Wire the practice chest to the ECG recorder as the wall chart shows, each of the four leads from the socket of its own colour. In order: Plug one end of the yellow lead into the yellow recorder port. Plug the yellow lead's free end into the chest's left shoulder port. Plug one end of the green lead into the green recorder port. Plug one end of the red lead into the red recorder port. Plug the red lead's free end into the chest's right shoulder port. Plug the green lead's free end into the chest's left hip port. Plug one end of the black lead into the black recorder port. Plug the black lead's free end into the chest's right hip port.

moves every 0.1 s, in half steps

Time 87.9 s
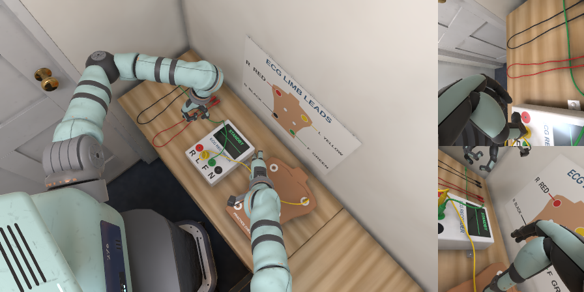C569 R517728311502598518511482598081t513490603i518589604m503590605e509648220 L474729357530592474594468494010t514477591i515445591m505463562e411678372

L489520534549536491500
L489526532549536491500e483524493
L490530530549536491500e479534487
L491536526549536491500
L491542523549536491500
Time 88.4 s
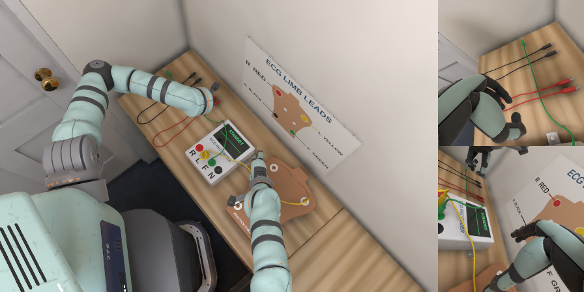C569 R517728311502598518511482598081t513490603i518589604m503590605e509648220 L472737367534594506581474448010t514477591i515445591m505463562e406686369

L488548523549536491500
L488552523549534491500
L489554522544532490500
L491554523539530491500
L492546521524520495500
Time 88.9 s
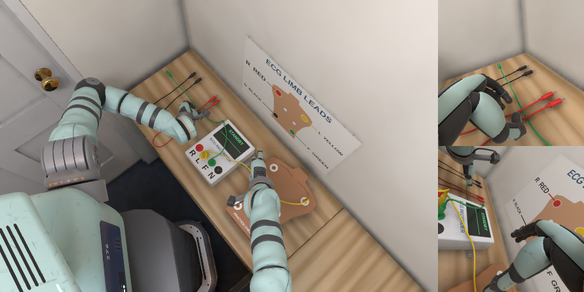C569 R517728311502598518511482598081t513490603i518589604m503590605e509648220 L470751375547582531559497419010t514477591i515445591m505463562e396695363

L493536517510508497500
L494520508
hold
L497498498
hold
hold
